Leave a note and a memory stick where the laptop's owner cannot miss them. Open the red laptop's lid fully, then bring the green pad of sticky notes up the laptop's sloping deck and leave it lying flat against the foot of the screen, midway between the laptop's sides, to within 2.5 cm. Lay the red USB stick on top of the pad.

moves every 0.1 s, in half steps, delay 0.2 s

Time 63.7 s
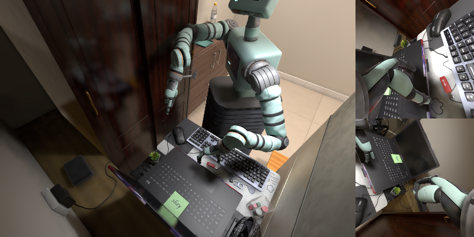C548 R491635393486599507465502406000t527565580i524592602m504534554e518594485 L540686351507599485599491487074t513504604i518418605m504417605e621671369

L529518519503532508500e526502528
L524522515502534507500
L517522511500532506500
L510512507500518503500
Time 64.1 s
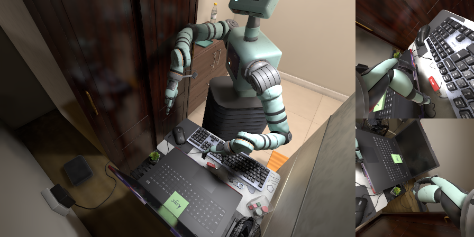C548 R491636394486599507465502406000t527565580i524592602m504534554e518594485 L546690355496599487592499462074t513504604i518418605m504417605e629672377

hold
hold
L501520501500504497500
L500540500500508497500
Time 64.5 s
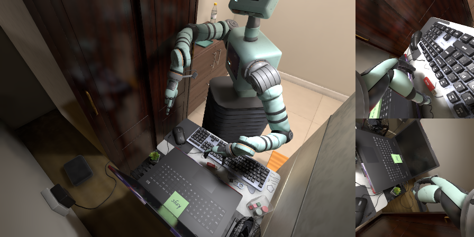C548 R491636393486599507465502406000t527565580i524592602m504534554e518594485 L547693356492599488587501452074t513504604i518418605m504417605e631672379

L500542500500508500500e483518520
L500540500500504500500e485518524
L501530501e489512517
L500520503499502499500e492508512
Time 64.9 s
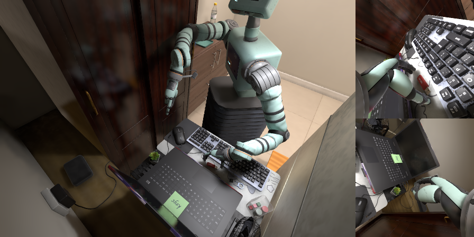C548 R491636393486599507465502406000t527565580i524592602m504534554e518595485 L547702356493599489585500447074t513504604i518418605m504417605e629674382

hold
L501500501500500500500
hold
L501500501
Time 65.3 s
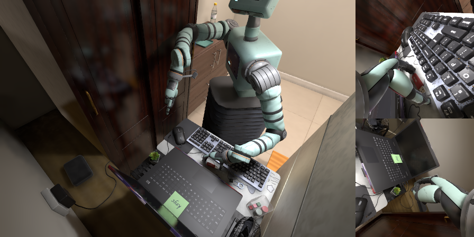C548 R492635394486599507465502406000t527565580i524592602m504534554e518594485 L547706356493599488584500446074t513504604i517418605m504417605e628676385

Lt500496500i500503500m500503500
Lt500494500i500506500m500505500
L501498501t500494500
Lt500493500i500507500m500505500
Lt500493500i500507500m500505500
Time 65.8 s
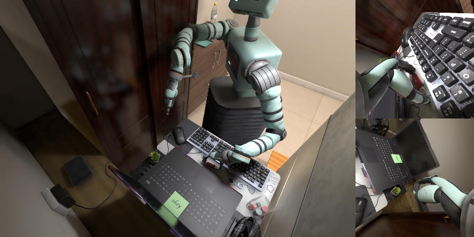C548 R491636394486599507465502406000t527565580i524592602m504534554e518594485 L547706356493599489585500447069t513501604i517419605m504420605e628676385

Lt500493500i500507500m500505500
Lt500493500i501507501m500505500
Li501508501m500505500
Lt500499501m499500500
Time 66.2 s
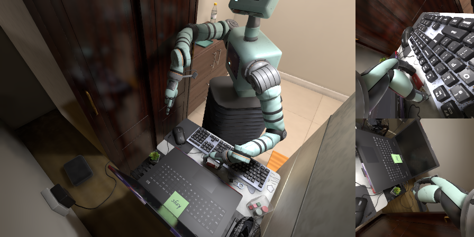C548 R491635394486599507465502406000t527565580i524592602m504534554e518594485 L547706356493599489585500447058t512495604i517424605m504426605e628676385

Li500506500
hold
Lt500497500i500502500m500501500
Lt501492500i500504501m501503500
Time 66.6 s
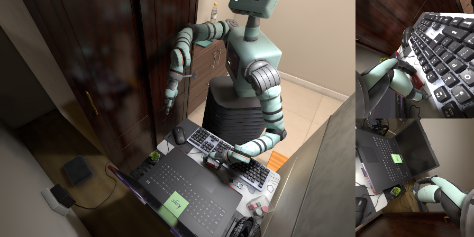C548 R491636394486599507465502406000t527565580i524592602m504534554e518594485 L547706356493599489585500447056t512494605i518426605m503426605e628676385

Lt501487499i500507500m501505499
Lt501487499i500509500
hold
Lt501488499i500510500m500505500
hold
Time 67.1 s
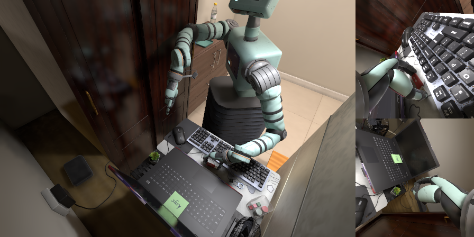C548 R492635393486599507465502406000t527565580i524592602m504534554e518594485 L547705356493599489585500447054t512492605i517426605m503427605e628676385

hold
L501480499
L498456496497498500500
L487434485496496502500t500487499m501510499
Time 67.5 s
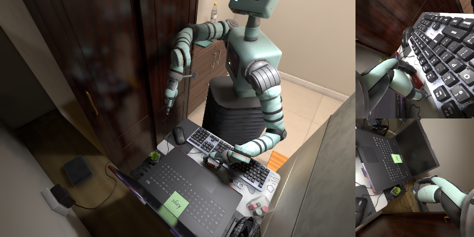C548 R491635394486599507465502406000t527565580i524592602m504534554e518594485 L547705356493599489585500447053t513492605i518426605m503427605e628676384

L475422474497496503500t500487499m501512499e482478438
L458426457496496504500e460480432
L444438443493494504500e445480431
L436454434494492503500e435482438
